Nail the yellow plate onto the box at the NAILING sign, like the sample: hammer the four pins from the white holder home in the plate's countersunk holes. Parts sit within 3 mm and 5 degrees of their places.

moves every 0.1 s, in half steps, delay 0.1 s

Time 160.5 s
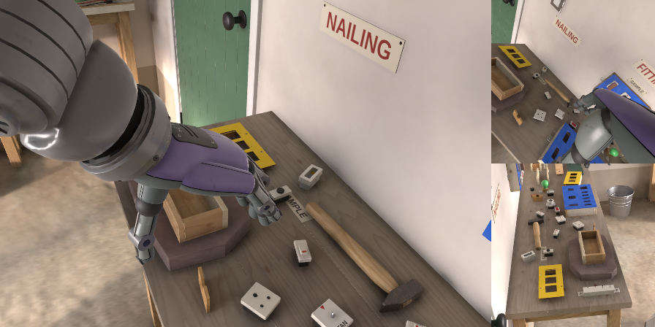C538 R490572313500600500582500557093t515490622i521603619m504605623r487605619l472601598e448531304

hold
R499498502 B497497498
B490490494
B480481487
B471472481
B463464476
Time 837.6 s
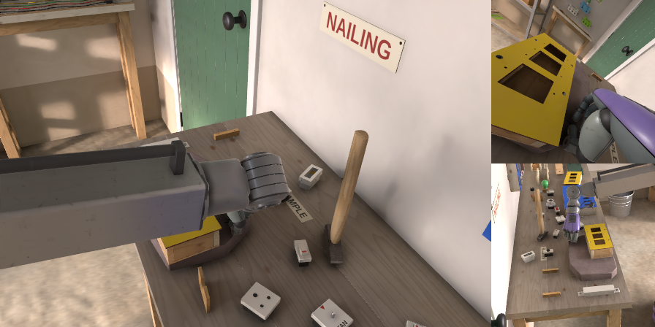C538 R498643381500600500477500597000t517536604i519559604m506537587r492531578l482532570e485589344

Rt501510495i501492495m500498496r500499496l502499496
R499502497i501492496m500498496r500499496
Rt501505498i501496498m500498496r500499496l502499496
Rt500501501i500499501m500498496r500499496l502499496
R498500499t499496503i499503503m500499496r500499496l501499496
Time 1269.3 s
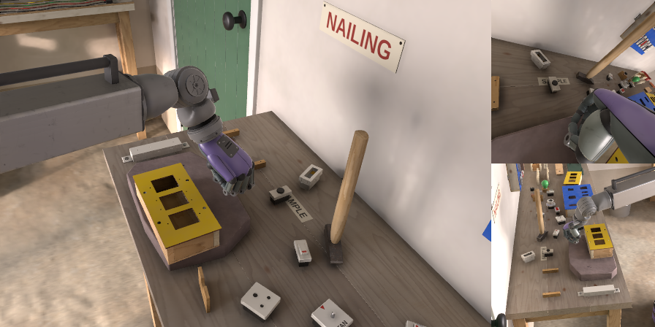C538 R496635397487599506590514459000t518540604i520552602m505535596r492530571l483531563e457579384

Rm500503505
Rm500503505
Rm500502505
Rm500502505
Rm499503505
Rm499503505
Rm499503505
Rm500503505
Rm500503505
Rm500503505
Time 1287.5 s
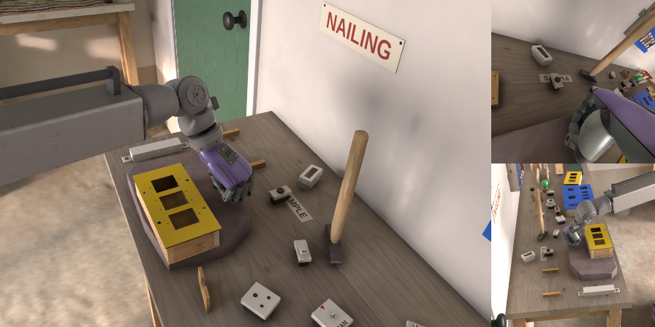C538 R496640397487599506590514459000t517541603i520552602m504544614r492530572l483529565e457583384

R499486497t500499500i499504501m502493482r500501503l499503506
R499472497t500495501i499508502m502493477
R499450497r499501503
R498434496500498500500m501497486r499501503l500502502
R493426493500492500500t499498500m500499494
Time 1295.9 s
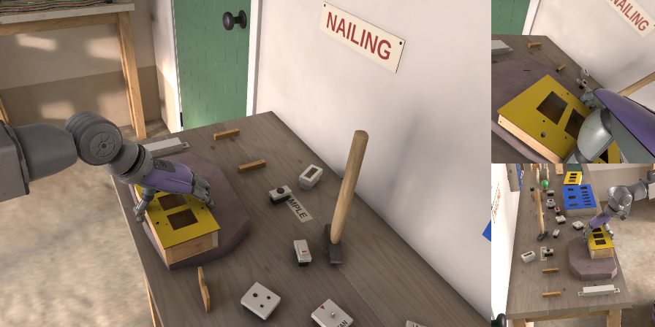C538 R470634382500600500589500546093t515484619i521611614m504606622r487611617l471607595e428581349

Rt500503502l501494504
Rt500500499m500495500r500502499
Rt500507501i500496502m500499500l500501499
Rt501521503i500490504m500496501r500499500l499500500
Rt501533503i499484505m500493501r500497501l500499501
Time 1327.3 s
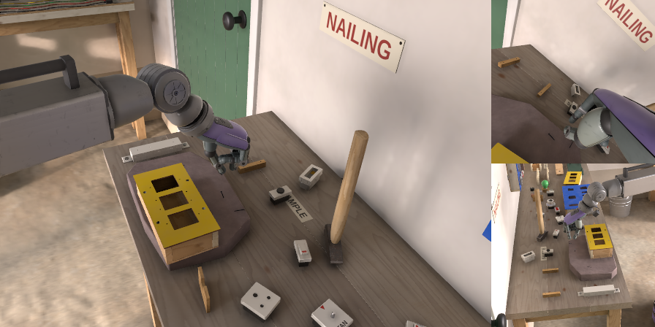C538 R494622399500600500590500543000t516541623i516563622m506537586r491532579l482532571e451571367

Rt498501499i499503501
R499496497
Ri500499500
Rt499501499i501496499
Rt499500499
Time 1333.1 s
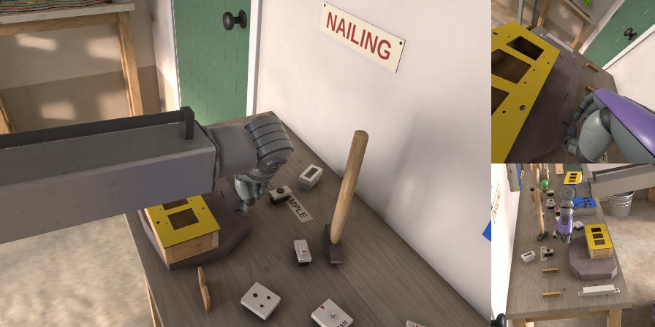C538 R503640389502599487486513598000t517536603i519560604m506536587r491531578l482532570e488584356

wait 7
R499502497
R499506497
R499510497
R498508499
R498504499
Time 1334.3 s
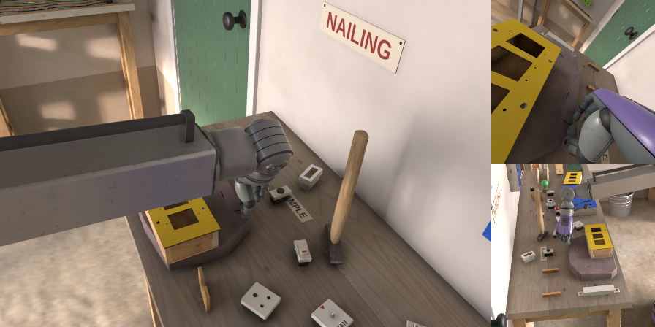C538 R503642389502599487486513598000t517536603i519560604m506536587r491531578l482532570e488585356

hold
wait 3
R499500497
R499504497
R501506498
R501504498
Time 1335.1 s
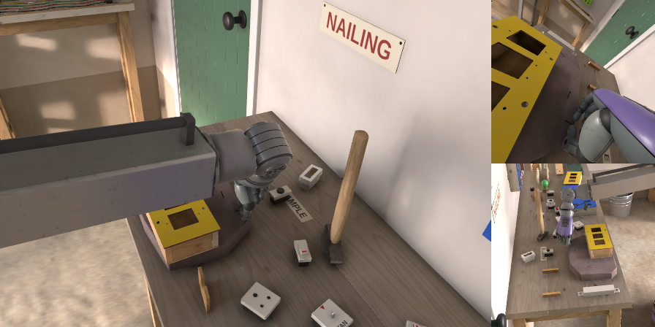C538 R503643389502599487486513598000t517536603i519559604m506536587r491531578l482532570e488586356

R499504497
Ri500502501
hold
Ri499503502
R499502497500498500500
Ri499503503
hold
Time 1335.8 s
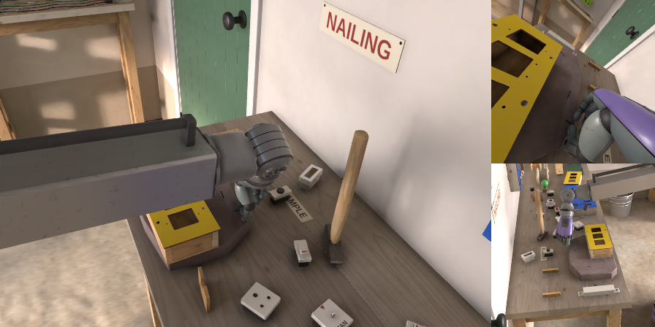C538 R503643389502599487485513598000t517536603i519559603m506536587r491531578l482532570e488587356

hold
R499502497
Ri499504503
hold
Ri499504504
hold
R499502497i499505504
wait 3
R498502499t500503500i500499500
Rt500502499i500497499m500500499l501500500
Rt501505498i501494497m500499496r500499496l501500497
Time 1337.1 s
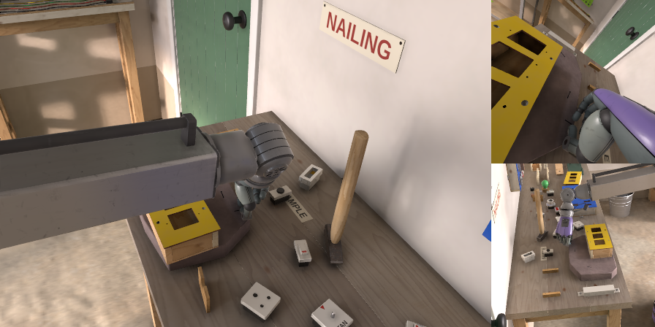C538 R503643389502599487485513598000t517536604i519559604m506536587r491531578l482532570e488587356

Rt501508496i502492495m500498496l502499496
R499500497t500500501i500501501m500500501r500501500l500501501
R499500497t499498501m500501503r500501502
Rt500497502l500501502
R499502497i499503502l500500502
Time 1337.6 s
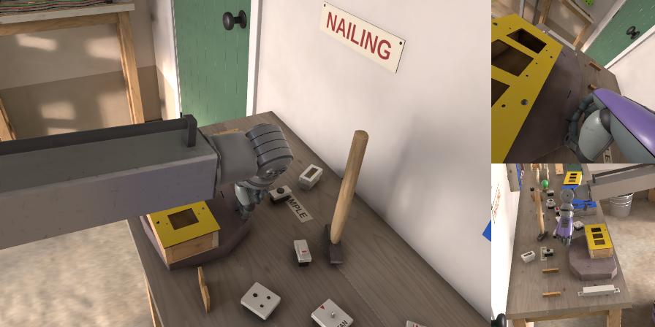C538 R503644389502599487485513598000t518540603i520555602m506535586r491531577l482532569e488587356

Rt500499501i499504502
hold
Ri499505503
hold
Ri498505504
Rt500499501i498506504
hold
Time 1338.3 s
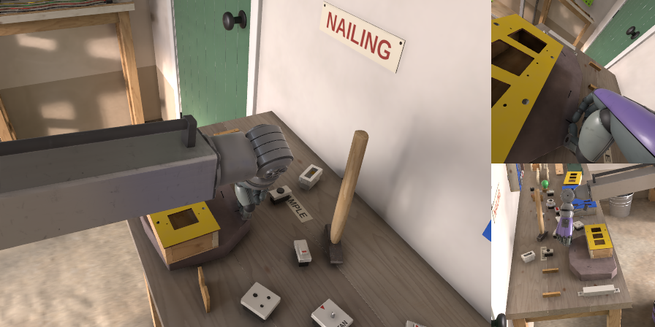C538 R503644389502599487485513598000t518538604i519556602m506536587r491532578l481532570e488587356

Rt500501501i499502503
R498502499t500505500i500497501
Ri500497500
hold
hold
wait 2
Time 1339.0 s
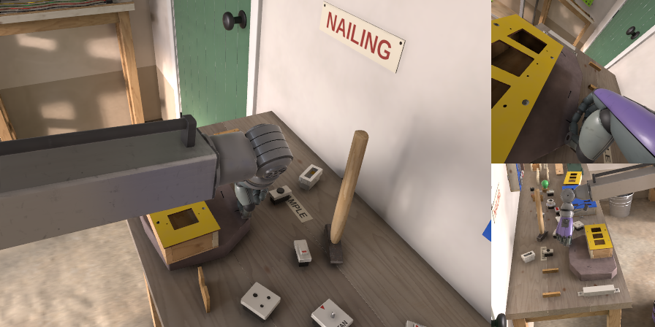C538 R503643389502599487485513598000t517542604i520554602m506536587r491532578l481532570e488587356

Rt500502500
Rt500498500
Rt501500499i501497499m500500499r500499498l501500499
Rt501503497i501495497m500498496r500499496l502499497
R499500497t501505497i501495497l502499496
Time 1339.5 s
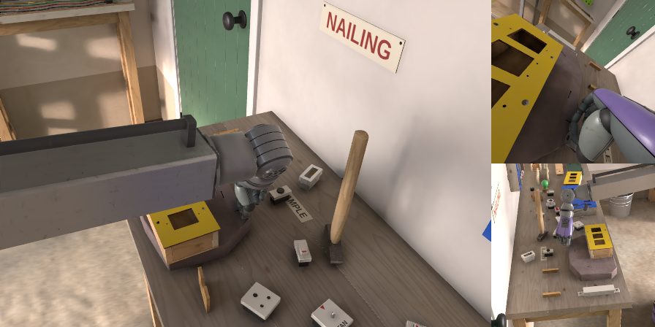C538 R503644389502599487485513598000t518541603i520553602m506536586r491531578l482532570e488587356

Ri501495497m500498496r500499496l502499496
R499500497t500503499i500497499m500498496r500499496l502500496
Rm500498496r500499496l501500497
Ri500498499m500499496r500499496l501500498
R498502499r500499496l500500498
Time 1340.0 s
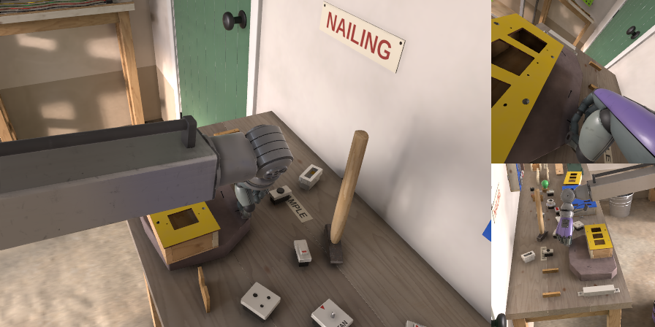C538 R503644389502599487485513598000t517542602i520551602m507533580r491530573l483531563e488587356

Rm500500498
Rm500500498r500500497l500501500
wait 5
R498498499
R498498499498502499500
hold
hold
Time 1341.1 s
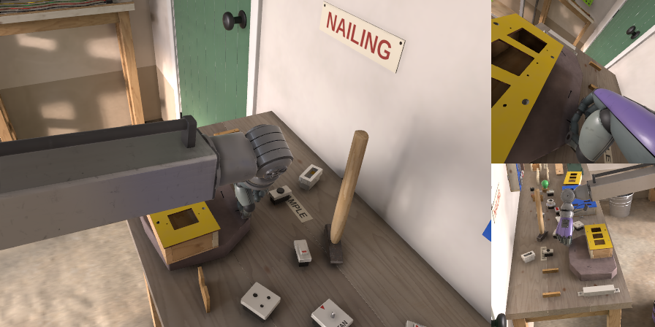C538 R503644389502599487485514598000t517542602i520551602m507533577r492529570l483531561e488587357

hold
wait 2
R499494497500498500500
R499490497
R499486497
R498488499
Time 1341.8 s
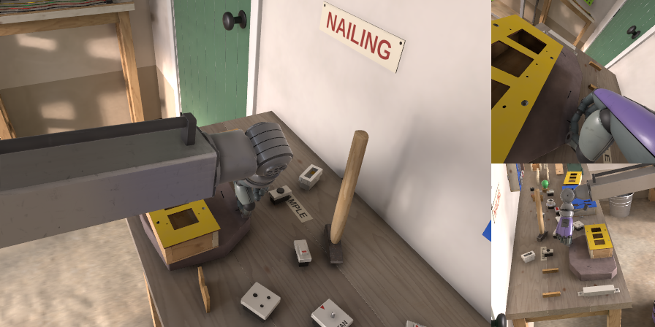C538 R503643389502599486485514598000t517542602i520551602m507533577r492529570l483531561e488587357

R498490499
hold
hold
R499498497
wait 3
Rm500501502r500501500l501500502
Rm500501503r500500501l500500503
Rm500501503r500500502l500500504
Ri500497498m500501503
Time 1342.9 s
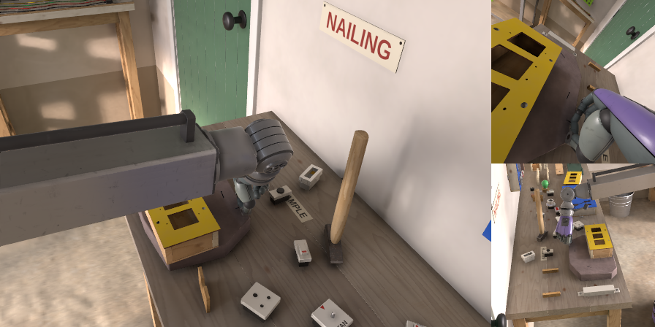C538 R503642389502599486485514598000t517542602i520551602m507534579r492530571l483531563e488585357

hold
hold
R499486497t501504499
R499474497
R499452497502502501500t501505498i501496497m500500499r500500498l501500500
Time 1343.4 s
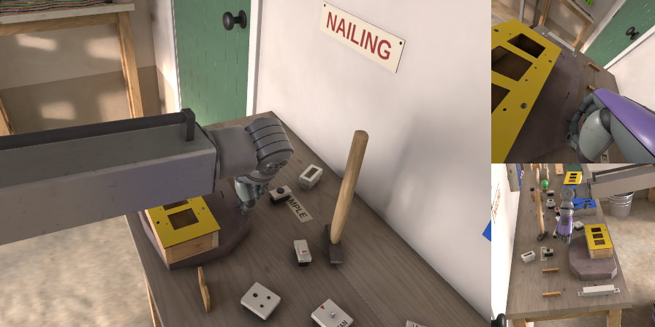C538 R503640389502599486485514598000t517543603i520552602m507534581r492530573l482531565e488585357

R495440497502506501500
R489442495503516499500t501506497i501494496m500499498r500500497
R481454492506528499500
R475466491506534499500t501507496i501493495m500499498r500500497l501500499
R475472491506536499500t501505497i499494496
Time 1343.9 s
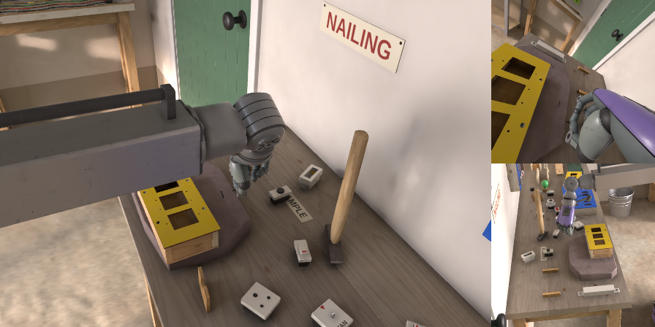C538 R501629388501599489498511599000t517543603i522551602m507533579r492530572l483531564e484575354

R475476491506536499500t501502499i499497498r500500498l501500500
R476478489506536499500i500497497m500501501r499500500l500501502
R474478488507536497500m500501502r499500501l500501503
R473476490507536497500m500501503
R473476490507536497500
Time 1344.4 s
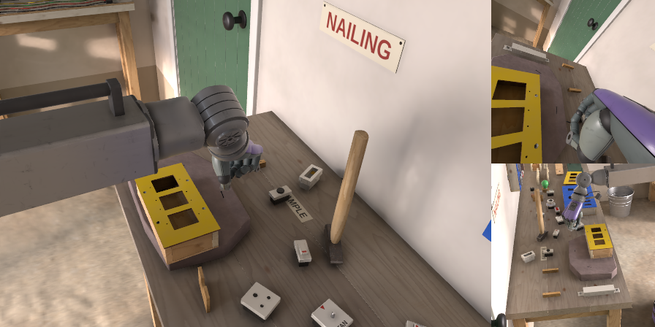C538 R495623386499600493529507595000t516543603i520552603m507534579r491530572l482531564e470571349

R475476491506536499500
R475478491506536499500
R475478491506536499500
R479480491506530499500
R484484492504522498500
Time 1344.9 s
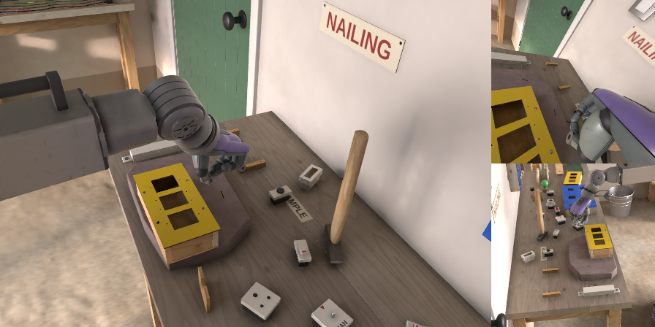C538 R489618384499600499557502582000t516543603i520552602m507534581r491530573l482531565e456567347

R492492495501512498500
hold
hold
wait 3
B500504500
B502514500
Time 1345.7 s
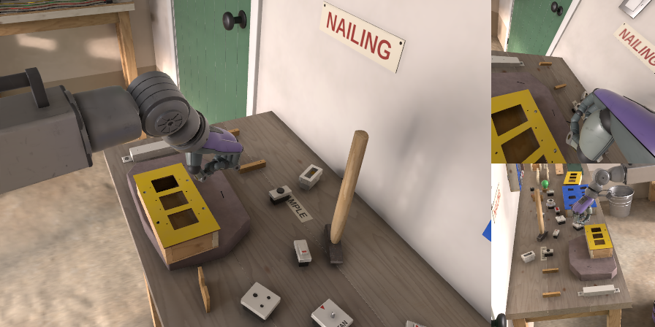C538 R487617384500600500563500578000t516543603i520552602m507534581r491530573l482531565e452566346

B504530500
B506545500
B507555500
B507559501
R498498499 B507559501
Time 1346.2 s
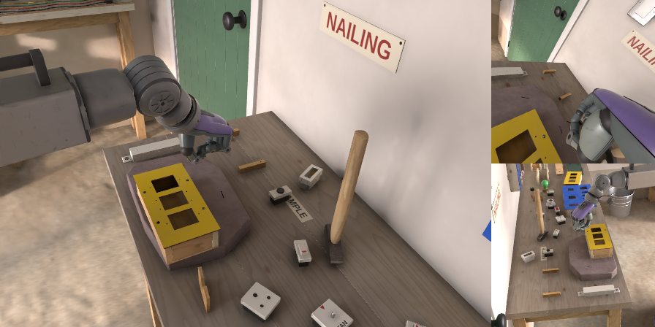C538 R482617399500600500563500578000t516543603i520552602m507534581r491530573l482531565e446566362

B506553500
B505542500
B503527500
hold
hold
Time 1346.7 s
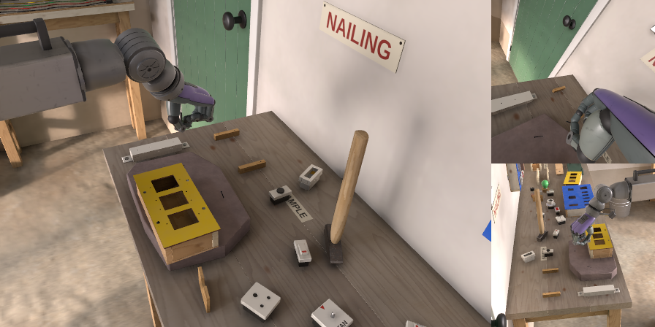C538 R473617423500600499563501578000t516543603i520552602m507534581r491530573l482531565e438566385

hold
hold
hold
hold
hold
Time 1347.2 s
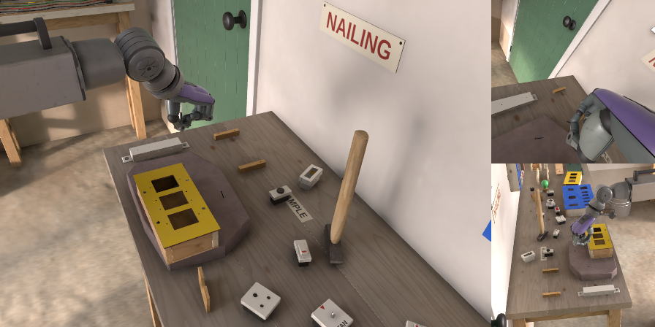C538 R473617423500600500563500578000t516543603i520552602m507534581r491530573l482531565e438566385

R488500504496502495500
R475502510490502486500
R458504520483504479500
R449504524480506472500
R444504528478506471500
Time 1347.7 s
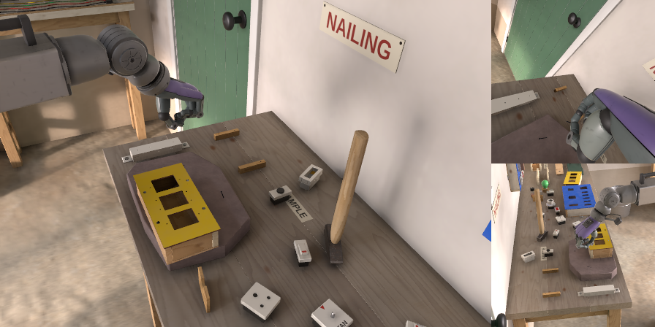C538 R468618426509599491565501576000t516543603i520552602m507534581r491530573l482531565e430567390

R441506528477506470500
R442506529477506470500
R444506528478506469500
R446508527478506469500
R447510525477506470500
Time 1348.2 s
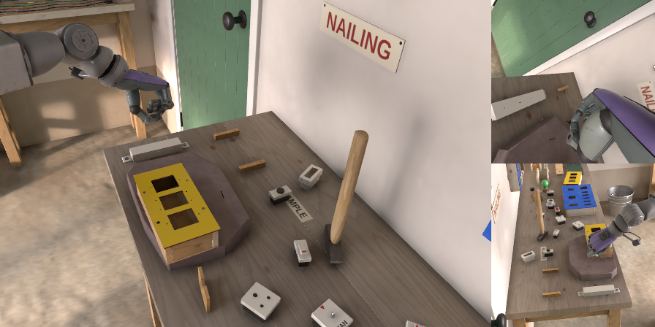C538 R455619432533590472569498573000t516543603i520552602m507534581r491530573l482531565e408571403

R453510524477506470500
R458512520477506470500
R465514517477506470500
R470518516477506470500
R478518515477506470500
